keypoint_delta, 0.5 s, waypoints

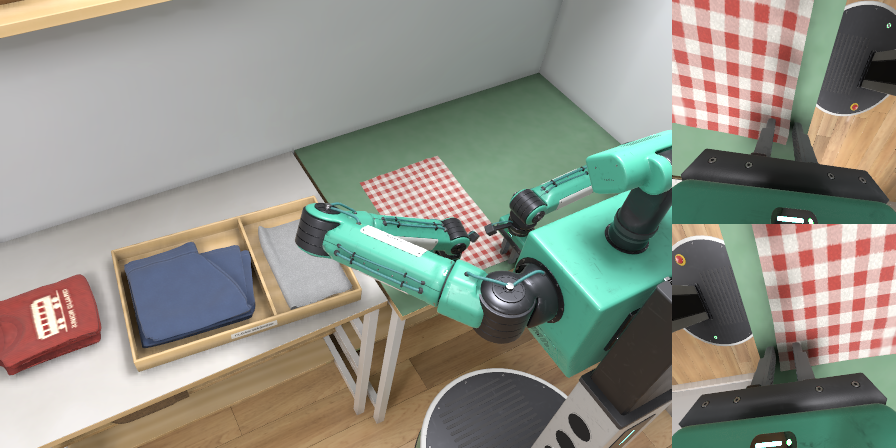R 522 1373 1051, 0 100 1, -45 -1 90, 26. L 315 1372 948, 0 100 0, 44 0 -90, 26. Base. Camera 2166, 2 76 64, 100 -3 0

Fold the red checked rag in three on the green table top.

R498504504496499508505500489 L498504504497499507505499489 B500500500
